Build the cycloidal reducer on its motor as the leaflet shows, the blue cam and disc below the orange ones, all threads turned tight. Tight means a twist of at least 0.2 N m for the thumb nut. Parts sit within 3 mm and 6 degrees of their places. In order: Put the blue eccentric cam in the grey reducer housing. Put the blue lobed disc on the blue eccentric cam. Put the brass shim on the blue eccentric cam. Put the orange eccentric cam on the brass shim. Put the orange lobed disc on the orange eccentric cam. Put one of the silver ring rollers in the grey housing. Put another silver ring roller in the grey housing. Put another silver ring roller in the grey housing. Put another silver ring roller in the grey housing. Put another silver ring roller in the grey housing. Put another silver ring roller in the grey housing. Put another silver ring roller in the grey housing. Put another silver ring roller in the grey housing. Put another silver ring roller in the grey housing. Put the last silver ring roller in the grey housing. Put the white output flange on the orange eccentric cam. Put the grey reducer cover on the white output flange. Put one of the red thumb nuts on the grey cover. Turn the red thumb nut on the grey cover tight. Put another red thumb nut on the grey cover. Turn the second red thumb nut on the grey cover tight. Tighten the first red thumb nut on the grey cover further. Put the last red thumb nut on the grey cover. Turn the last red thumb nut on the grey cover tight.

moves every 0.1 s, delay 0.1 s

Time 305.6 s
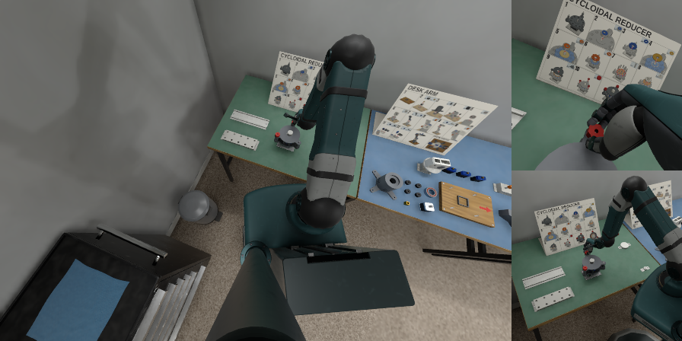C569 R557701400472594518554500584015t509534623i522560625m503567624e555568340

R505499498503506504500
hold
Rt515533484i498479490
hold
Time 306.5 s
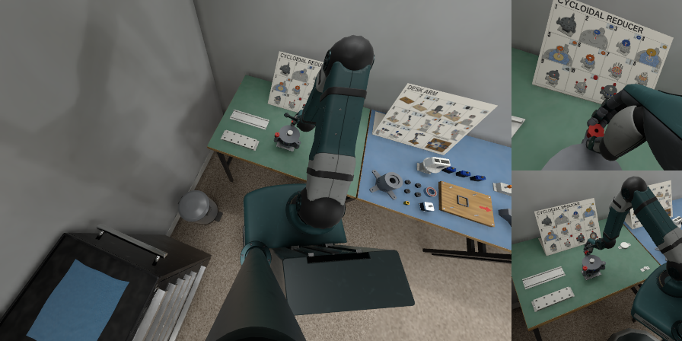C569 R556701400469593522557500582015t509534623i521560625m504567625e555569340

R500500500500500500500
Rt518534484
hold
hold
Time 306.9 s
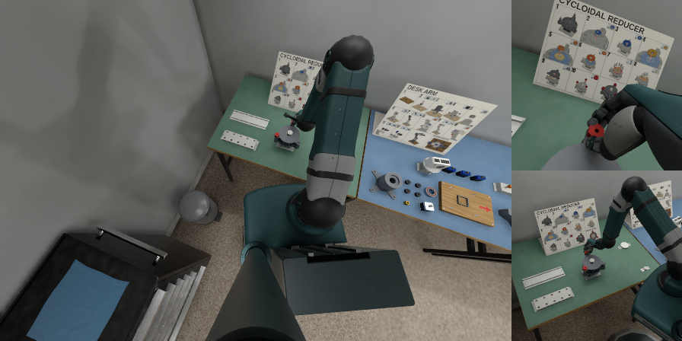C569 R556701400469593521557500582015t509534623i521561625m504568625e555569340

Rt514526489i499483493m500488496
Rt506509498i499494498m500496499
Rt500499500i500501500m500501500
Rt500497500i499503500m501503500
Rt501495500i499505500m501505500
Rt504489501i499510500m501508501
Rt507488501i499511500m500507501
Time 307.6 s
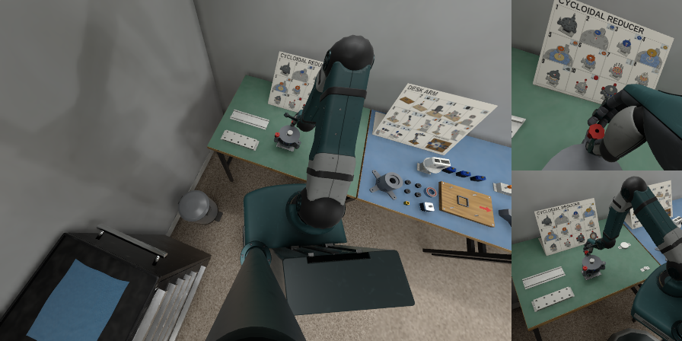C569 R556701400469593521557500582022t508531623i521564625m504571625e555569340

Rt507489501i500507500m500501500
Rt504497501i500501500m500495500
R501500500t501501500
Rt499503500i500498500
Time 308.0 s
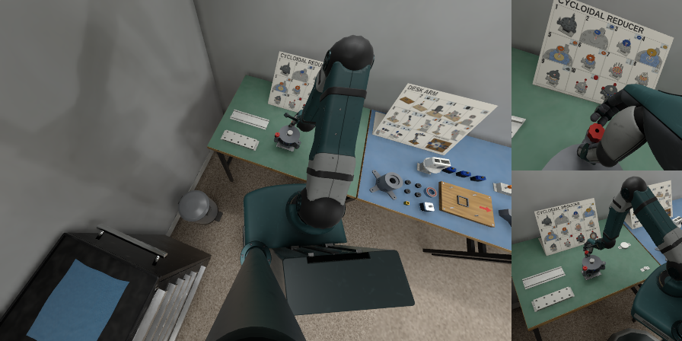C569 R556702400469593521557500582040t516519624i521573625m504575625e555569340

hold
hold
Rt500499500i500501500m500502500
R503499499501502501500t500499500
R504499499
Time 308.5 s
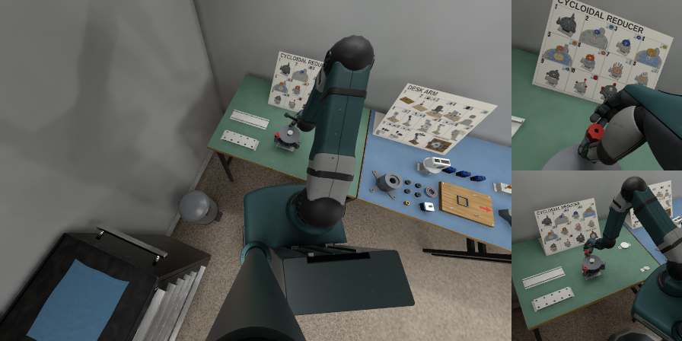C569 R556701400469593522558500582036t515521624i521572625m504572625e555569340

R503499499
R501496500
R500489500
R509482501499501499500
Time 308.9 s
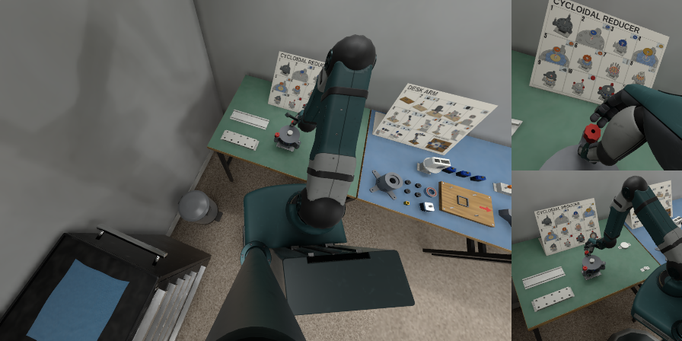C569 R557700399469592523559500581037t515521624i521573625m504573625e556569340

R524480503498502498500
R539486504497503496500
R549496506497504496500
R554505506496504495500
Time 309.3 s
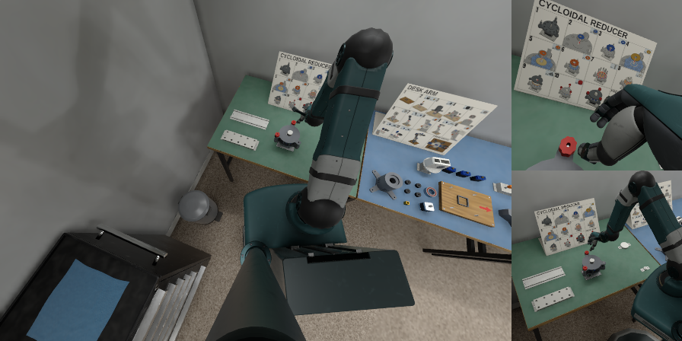C569 R568694401473594521561500579038t515521624i521573625m504573625e559563336

R556510506496503495500
R556512505496503495500
R556512505496502495500
R556512505496501495500
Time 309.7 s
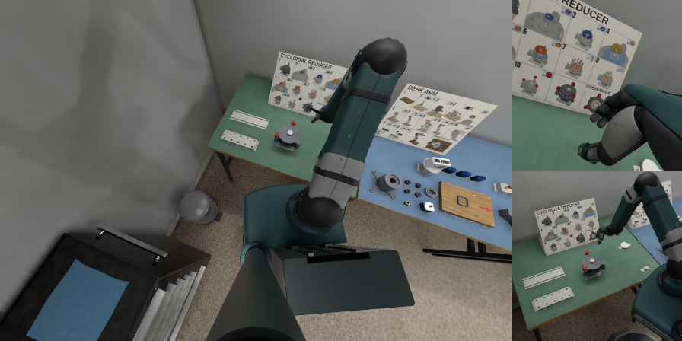C569 R590698403480596517565501576038t515521624i521573625m504573625e570567335

R556512505496501494500
R556512505496500495500
R556512505496500495500
R555512505496500495500
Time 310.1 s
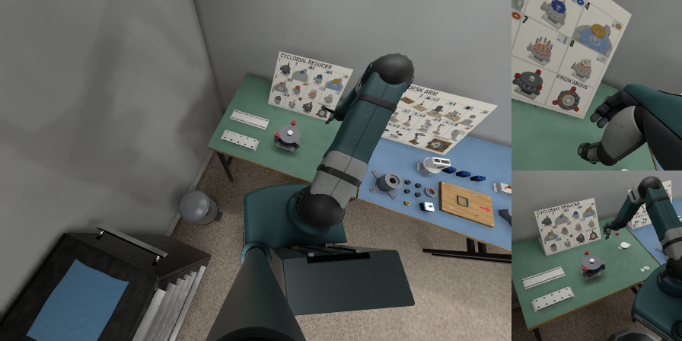C569 R612703406487599511566501575038t515521624i521573625m504573625e580575336

R555512505497499495500
R555512505497499494500
R555513505496498494500
R553513505496498495500
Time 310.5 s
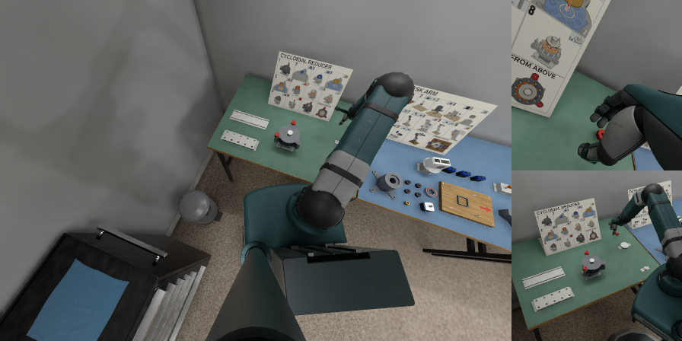C569 R635708408494600505565500576038t515521624i521573625m504573625e590586335

R550513505497498495500
R540513504498498496500
R524515501499499497500
R510513500
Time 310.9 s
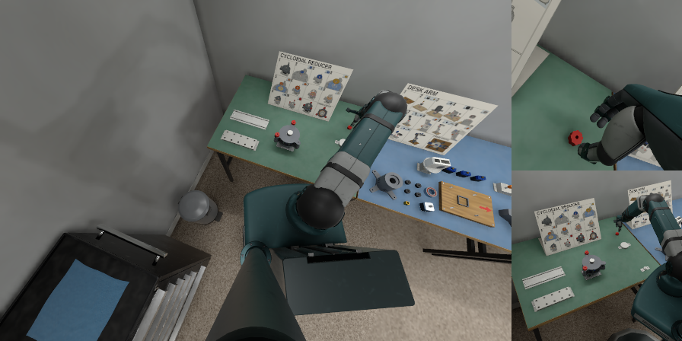C569 R653714410499600500563501578038t515521624i521573625m504573625e597601334

R503507500
hold
hold
hold
R498506501
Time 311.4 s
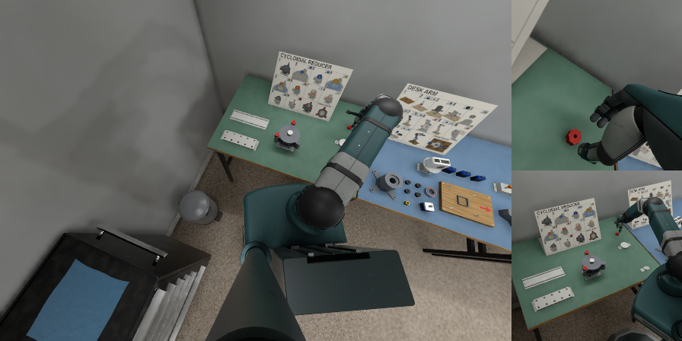C569 R654717410500600500563500578038t515521624i521573625m504573625e598605334

R496512503500499500500
R495520504
R496524504500499500500
R497523502
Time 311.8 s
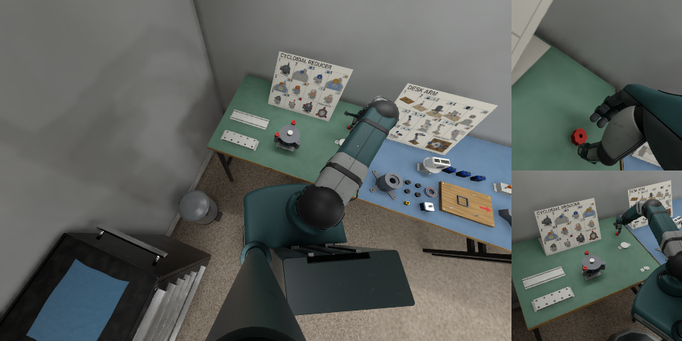C569 R653721411500600500562500578038t515521624i521573625m504573625e597610334

R499517501
R499509500
hold
hold
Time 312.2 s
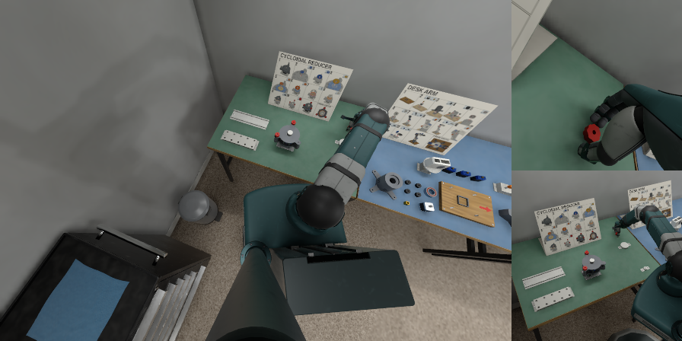C569 R652728411500600500562500579038t515521624i521573625m504573625e597617334

R500500500
Rt500505500i500495500m500495500
hold
Rt500505500i500495500m500495500
Rt500504500i500495500m500495500
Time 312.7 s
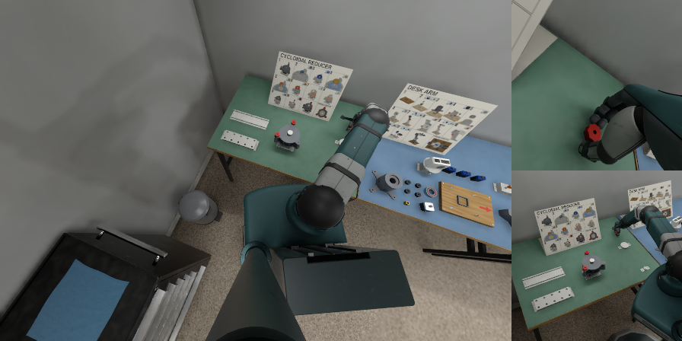C569 R652728411500600500562500579031t515524624i521569625m504570625e597617334

Rt500504500i500495500m500495500
Rt500504500i500495500m500495500
Rt500504500i500495500m500494500
Rt500501500i500499500m500499500
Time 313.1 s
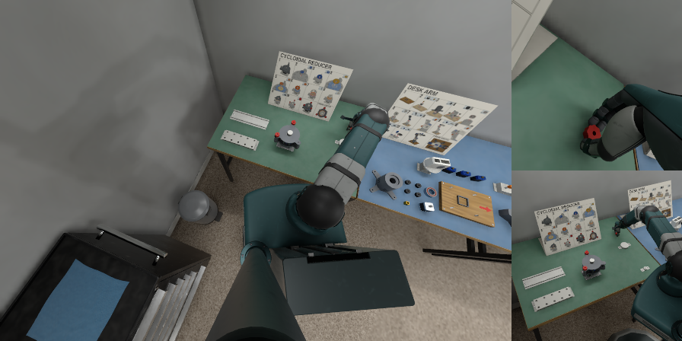C569 R652728411500600500562500579022t515528624i521564626m504565626e597617334

Rt500505499i500497499m500499499
Rt501510497i500495498m500498498
Rt501511497i500494498m500497498
Rm500496498
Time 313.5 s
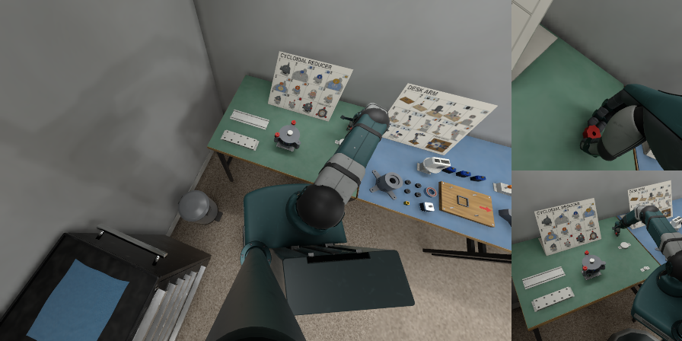C569 R652728411500600500562500579020t515529624i521562625m504564626e597617334

Rt500508498m500495498
R500496500t500506499i500496499m500495499
R500491500
R497485498m501496499
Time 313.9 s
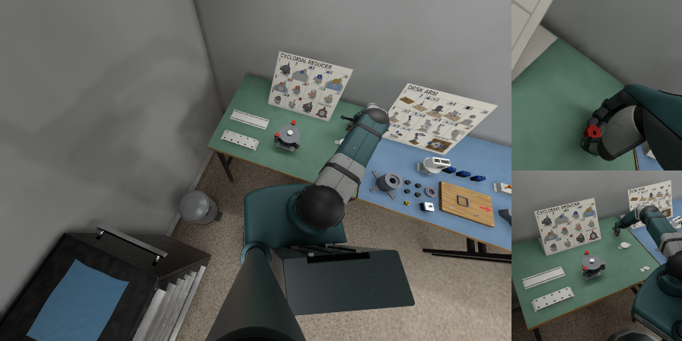C569 R652728411500600500562500579018t516530624i521561625m504564625e597617334

R491481496500499500500t500507498
R478478490500498500500
R464477483500497500500
R453478477499496500500t500509498i499496499
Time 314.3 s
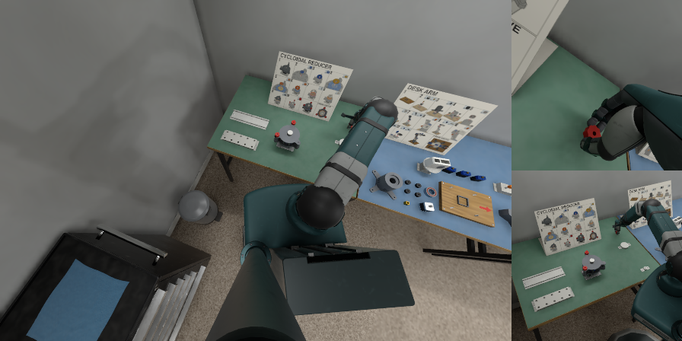C569 R648721409500600500561500579018t515529624i522561625m504564626e596606335

R448480475499495500500t500510497m500495498
R446482475499495501500t500511497i499495498
R447482475499495501500
R447482476499494501500
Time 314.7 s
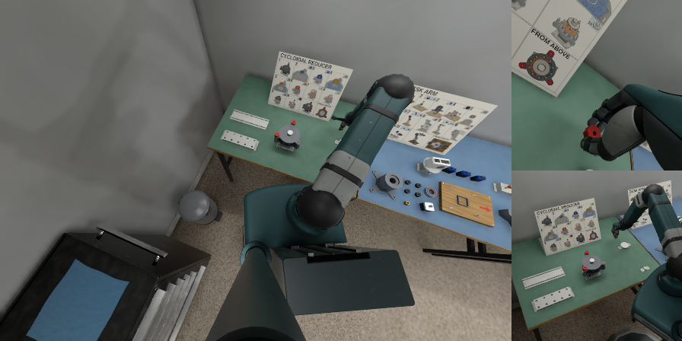C569 R629713399501600501556499583018t516530624i521561625m504563626e590585335

R446482476499493500500
R445482476499493500500
R445482475499493501500
R446482476500492501500
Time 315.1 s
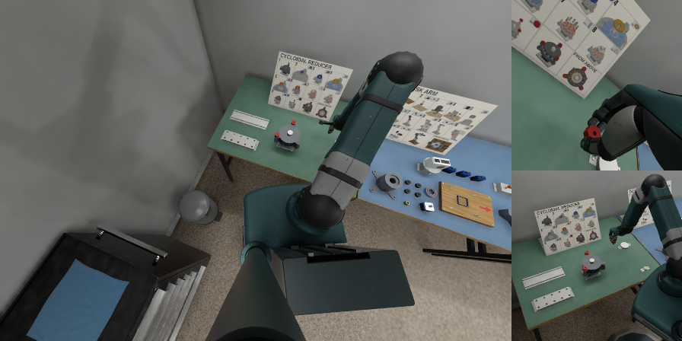C569 R607705389501600500548499588018t516530624i521561625m504563626e580571333

R446483476500492501500
R446483476499491501500
R445483476499490501500
R446484476500489500500
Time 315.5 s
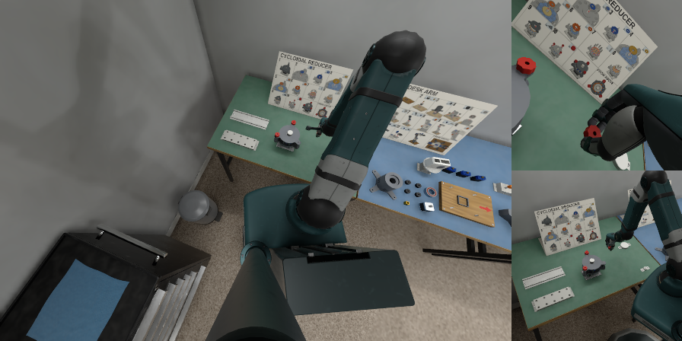C569 R586698379500600500538500593018t516530624i521561625m504563626e570560330

R450488478500490500500
R463498484499492501500
R477507491499495501500
R489508497
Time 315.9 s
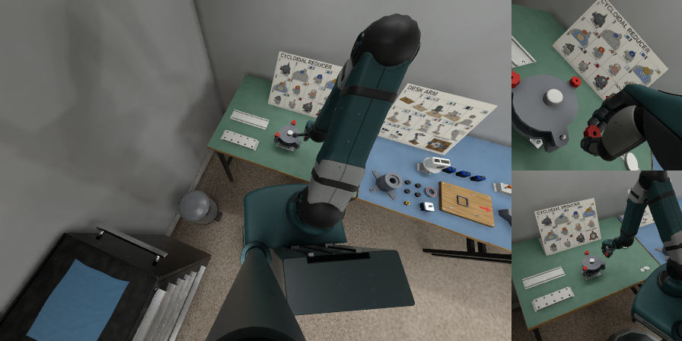C569 R568693370501600500525500597018t516530624i521561625m504563626e561554328

R495504500t499507498i500497499m501496498
hold
hold
hold
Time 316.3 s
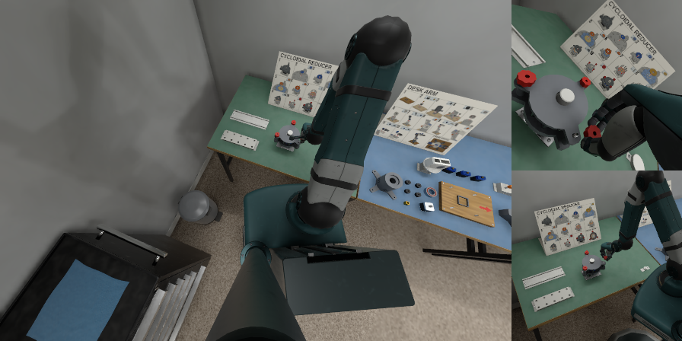C569 R565695369500600500523500597018t515529624i521561625m504564625e559555329

R498501500500499500500
R496502500500498500500
R494503500500498500500
R494503500500498500500
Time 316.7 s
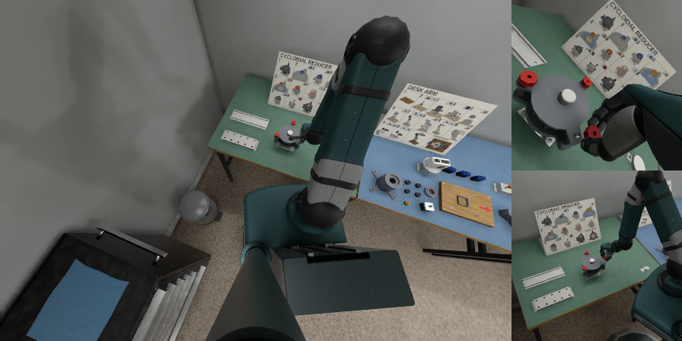C569 R564696369500600500522500598018t515529624i521561625m505564625e559555330

R495503500499498500500
R495503500499497499500
R496504500
R497504500
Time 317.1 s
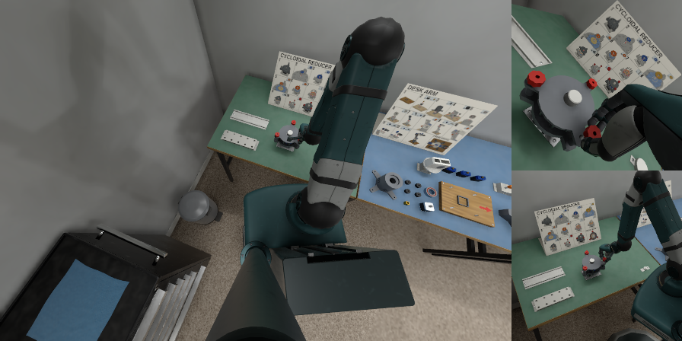C569 R562697369501600499519501598018t515529624i521561625m505564625e558556331

R499504500
R500504500
R500504500
R500504500
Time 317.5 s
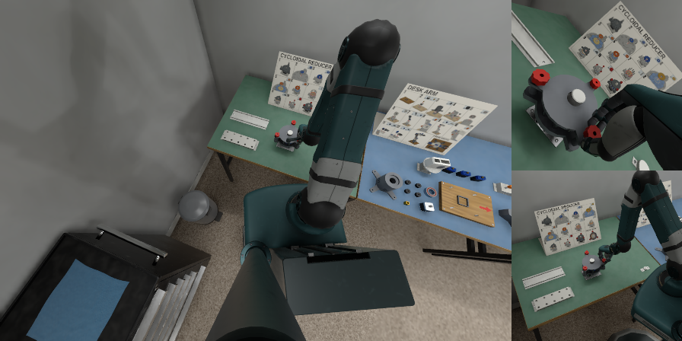C569 R561699369501600499518501598018t515529624i521561625m505564625e557558332

R500504500
R500500500t500509498
Rt500510498i499496500m500496499
hold
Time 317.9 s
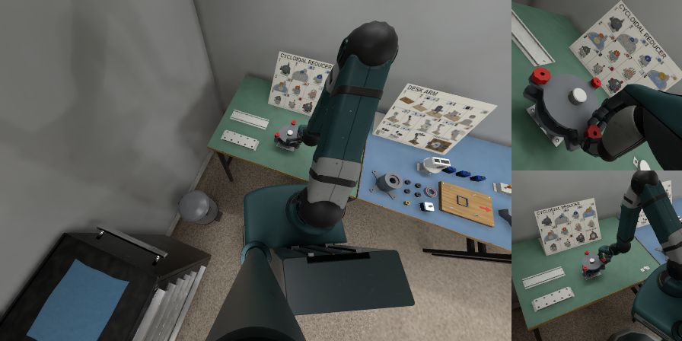C569 R561699369501600499518501598018t515529624i521561625m505563625e558559333

hold
Ri500495498m500494498
hold
Rt500508498m500495498
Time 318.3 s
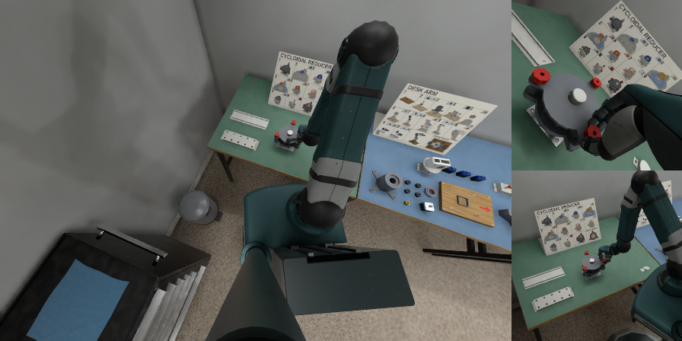C569 R561699369501600499518501598018t515530624i521561626m504564625e558559332

R500501499t500507498i500497499
R500502499
R500502499
Rt500508498i499496499
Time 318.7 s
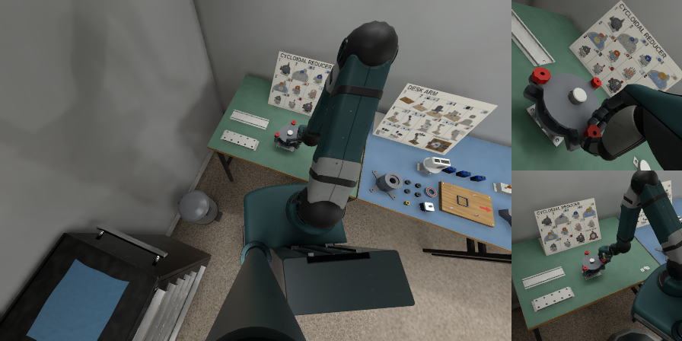C569 R561700369501600499518501598018t515530624i521562625m504564625e558559333

Ri499495499m501494498
Rt500509498
Ri500494498
Rt500504499i500497499m500497499
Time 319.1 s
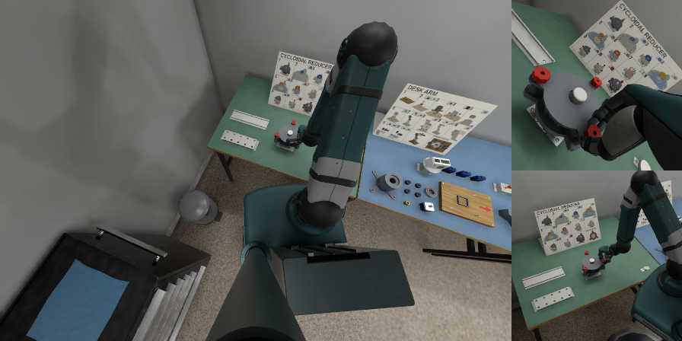C569 R561700369501600499518501598018t515530624i521562625m504564625e558559333

Rt500499500i500501500m499500500
Rt500497500i500503500m500502500
R500500499t500496500i500505500m500504500
Rt500496500m500504500
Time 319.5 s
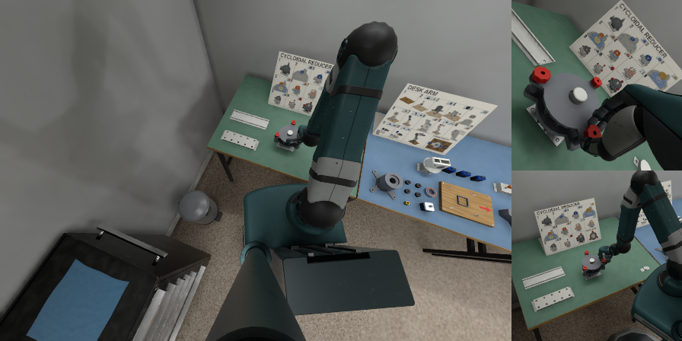C569 R561700369501600499518501598021t515529624i521563626m504566626e558559333

hold
Ri500503500
hold
R501500500500501500500
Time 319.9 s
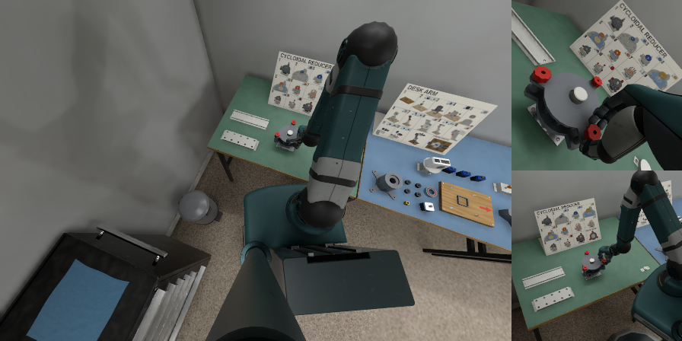C569 R561700369501600499518501598029t515525624i521568625m504570626e558559333

R501500499501502501500
R494500495501501501500
R483500488501497501500
R488500489500498500500
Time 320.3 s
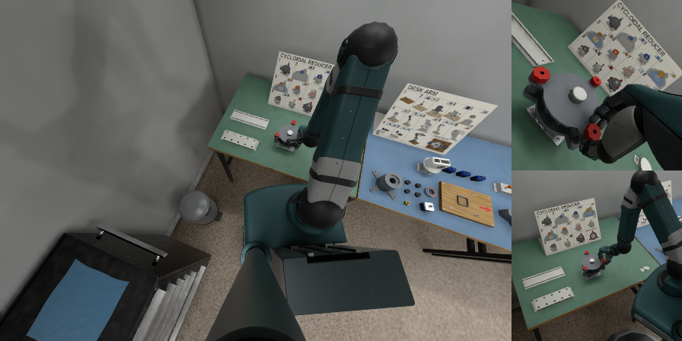C569 R561700368500600500519500598030t515525624i521569625m504570626e557559333

R504501493499502500500m501494498
R518501494499506500500m502489497
R523501490500507500500m501487496
R521501499500506500500m501487496
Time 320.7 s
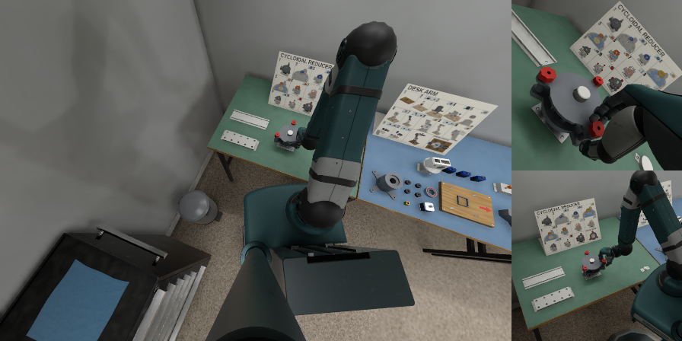C569 R561700366500600500520500598035t515525624i522573626m504577627e558559332

R516501519i498490498m500491497
R504500526499499500500i498490498m500501501
R489500515499496500500i499497500m499504502
R479500506500494500500i500501501m500505502
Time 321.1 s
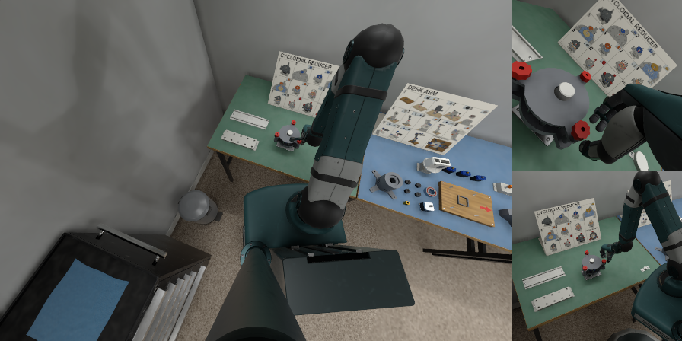C569 R566700371500600500524500597028t515524624i521568625m504564623e561560333

R477500508501493500500
R480500499501495500500t506506500
R485500478500497500500
R497500472500501500500
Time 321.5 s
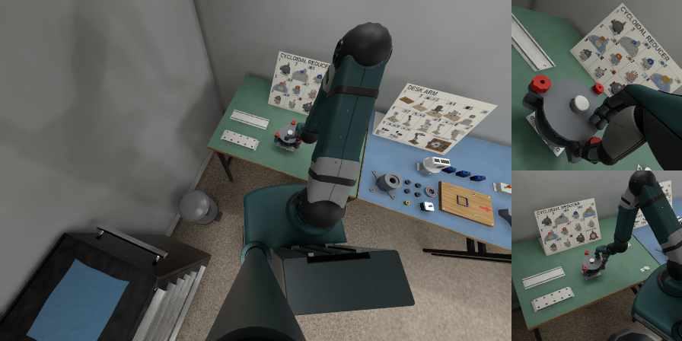C569 R559700372500600500516500599032t515522625i521569626m504569625e556560334

R512499485500504500500t499500500
R521501493499507500500
R526501490499508500500m499490498
R523501498500506500500m499489497
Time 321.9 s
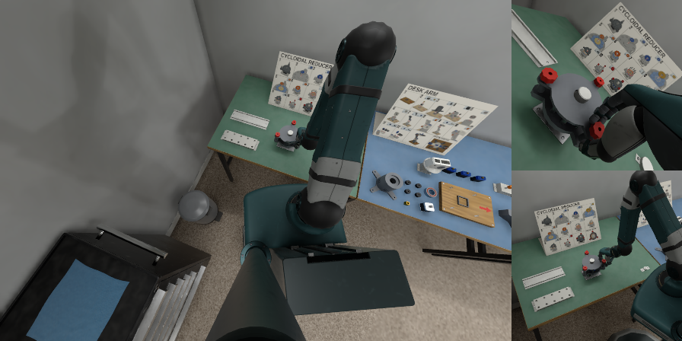C569 R561700366500600500520500598034t516525624i522572626m505577627e558559332

R517501518i498491499m499492498
R505501526499499500500i499490498m500499500
R489500516499496500500i500497499m500502501
R480500506500494500500i501500500m500503501
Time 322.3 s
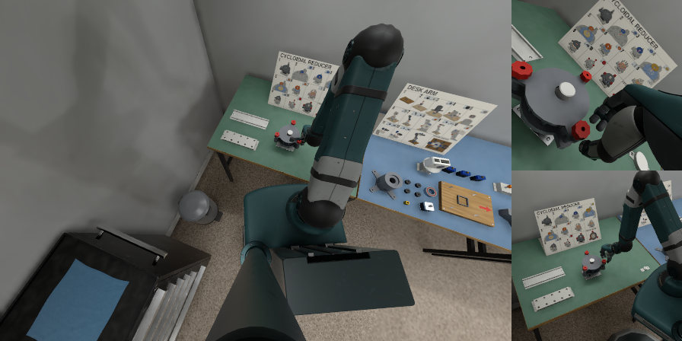C569 R566700371500600500524500597029t515524625i521569625m504566624e561560333

R477500508501494500500i500502501
R480500499501495500500t506506499
R485500479t505507499
R497500472500501500500t502503500
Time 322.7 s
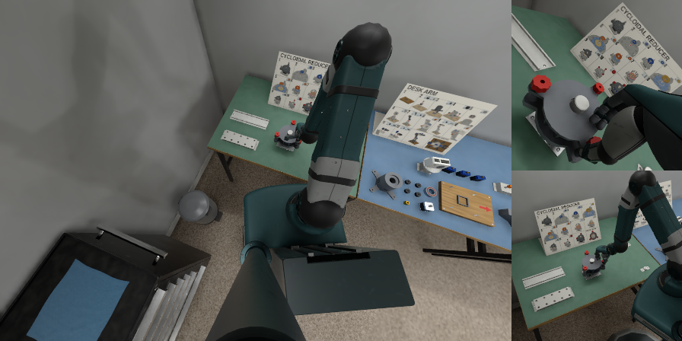C569 R558700372500600500516500599032t514522625i521569626m504569625e556560334

R512499484500504500500t499500500
R521501492499506500500t499499500
R526501490499508500500m499489498
R523501499m500488497
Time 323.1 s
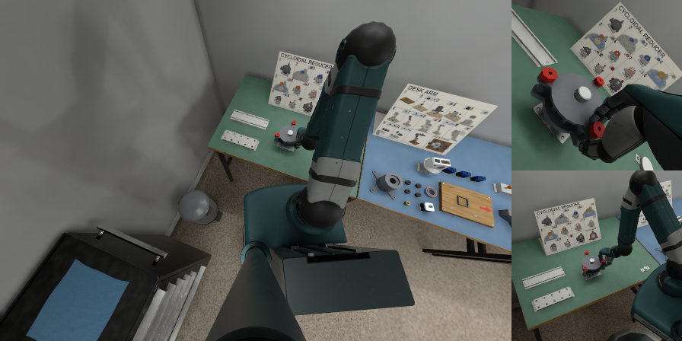C569 R561700366500600501520499598035t516525624i522572626m504578627e558559333

R517501519499503500500i499490498
R504501526500499500500i499490498m500500499
R489500515500496500500i500497499m500503501
R480500506500494500500i500501500
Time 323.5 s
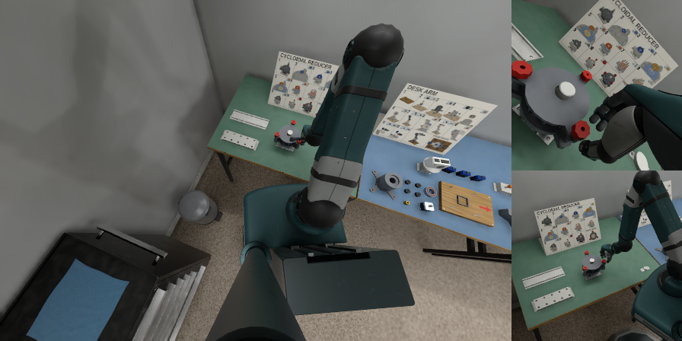C569 R566700371500600500524500597029t515524624i521568625m504566624e561560333

R477500508500494500500
R479500499501495500500t505505500
R485500479t504507500
R498500472500501500500t501503500
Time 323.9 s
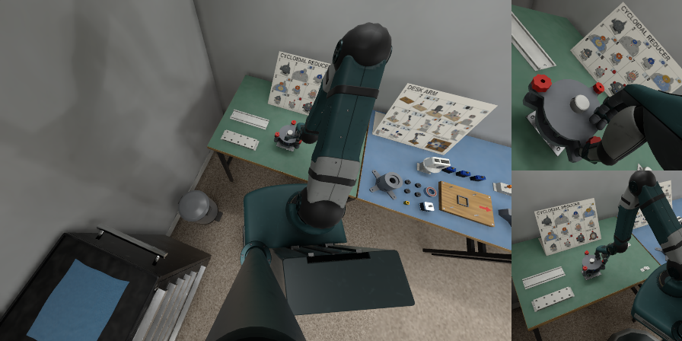C569 R558700372500600500516500599032t515522624i521569625m504569625e556560334

R512499484500504500500
R521501493499507500500t499499500
R525501490499508501500m499489498
R523501499499506500500m500489497
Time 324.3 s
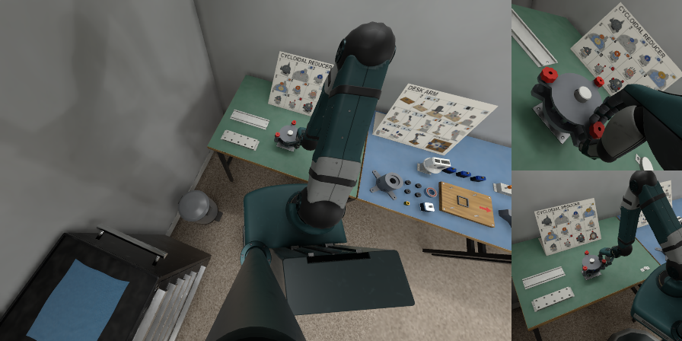C569 R561700366500600501520499598035t516525624i522572625m504577627e558560333

R517501519i498491500m500493498
R505501526500499500500i499490499m500500499
R489500515500496500500i500497500m500502501
R479500505500494500500i501500500
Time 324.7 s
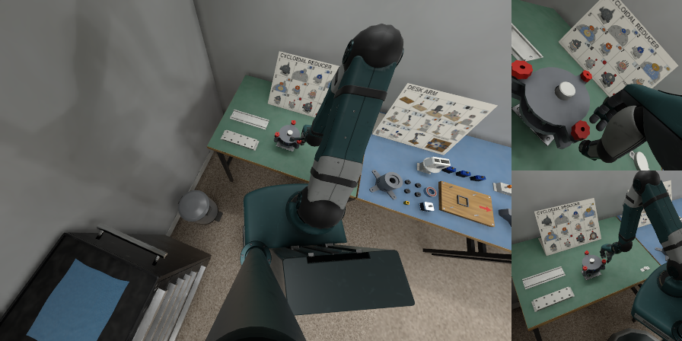C569 R566701371500600500524500597029t515524625i521569626m504567624e561560333

R476500508500494500500i500502500
R480500499500495500500t505505499m500501500
R485500479t505507499
R498500472501501500500t502503500
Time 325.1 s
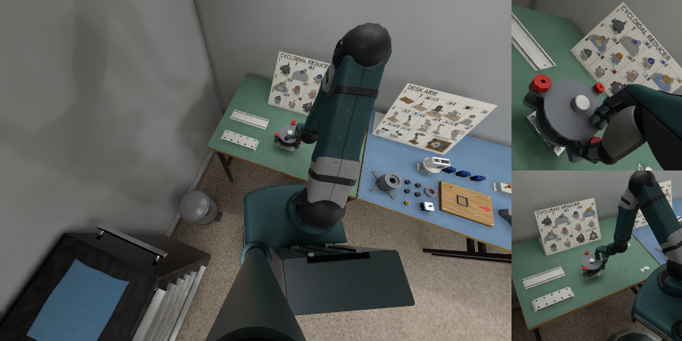C569 R558701372500600499516500599032t514522625i521569625m504569625e556560334

R512500485501504500500t499500500
R521501493499506500500t499499500m500494499
R525501490499508500500t499499500m499489498
R523501499499506500500m500489497
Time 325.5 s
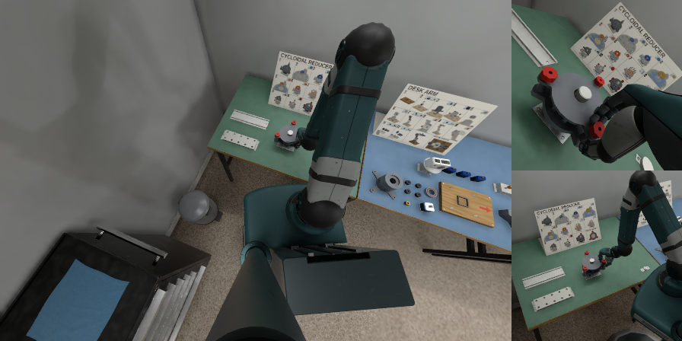C569 R561700366500600501520499598035t515525624i522572626m504577627e558560333

R517501519i499491499m500492497
R511501527i499490499m500500499
R505500517i500497500m500503501
Ri500501500
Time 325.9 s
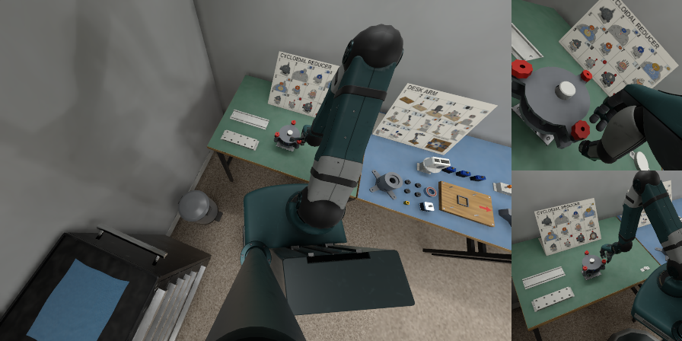C569 R567701371500600500525500597029t515524624i521569625m504566624e561560333

Ri500502500
Ri500501500
R494500500500499500500
R484500498500496500500t501502500
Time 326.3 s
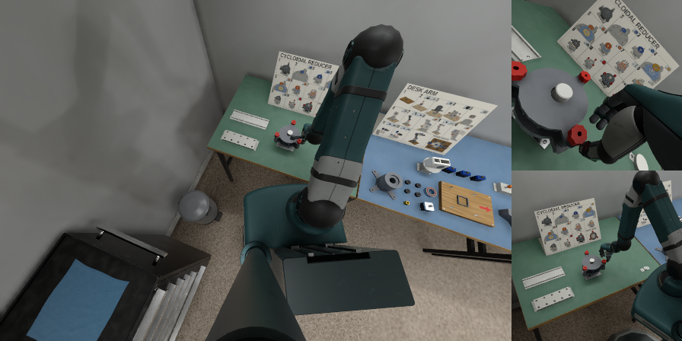C569 R568701372500600500525500597031t514523624i521569625m504569625e561560333

R477500501500494500500
R475500507500494500500t506503500
R479500499500495500500t508505500
R485500479t506507499
